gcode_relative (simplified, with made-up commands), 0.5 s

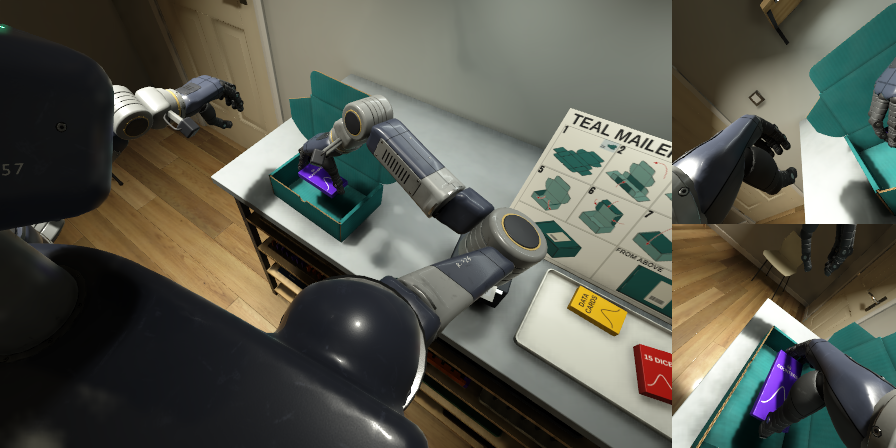R 529 -49 929, -1 0 -100, 47 88 -1, 96, tips 16 -14 122, 21 108 123, 4 107 125, -12 106 121, -28 102 104. L 577 164 1038, 47 -17 -87, -82 29 -50, 28, tips 15 -25 124, 21 -68 126, 4 -68 125, -12 -69 121, -28 -71 109. Base. Camera -6 -226 1505, 57 16 -80, 23 -97 -3

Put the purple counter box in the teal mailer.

T1 G91 G1 X6.5 Y5.3 Z-83.2 A0.0 B0.0 C0.0 S90.9
T2 G91 G1 X-0.2 Y0.0 Z0.1 A0.0 B0.0 C0.0 S28.1
